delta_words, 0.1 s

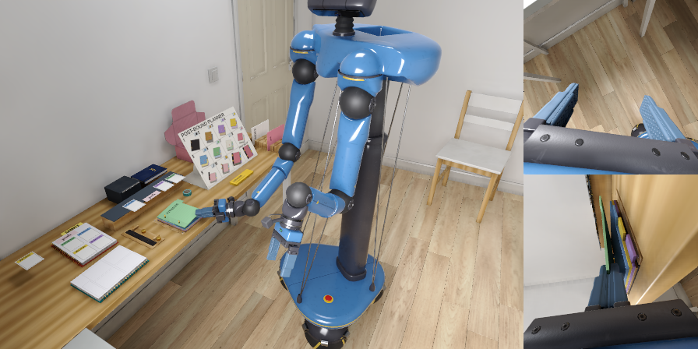R -300 883 1185, -100 9 -1, 9 99 9, 3. L 21 777 775, -30 89 -35, -37 23 90, 94. Base. Camera 919, -2 51 86, 100 4 0

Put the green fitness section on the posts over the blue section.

R right 1 tipaway 0 close 3 L right 0 B500500500
